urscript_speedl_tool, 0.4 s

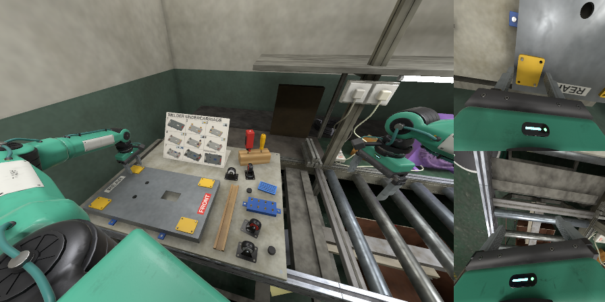R 452 375 340, 1 100 0, -8 0 100, 110. L -520 576 632, 0 100 1, -23 1 -97, 66. Base. Camera 640, 0 59 81, 100 0 0

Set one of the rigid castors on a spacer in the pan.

speedl(in_tool([0.000, 0.000, 0.000, 0.00, 0.00, 0.00]), a=5) # right
rq_move(0) # right
speedl(in_tool([0.149, -0.032, -0.072, 0.00, 0.00, -0.04]), a=5) # left
rq_move(102) # left
set_base([0.000, 0.000, 0.000])
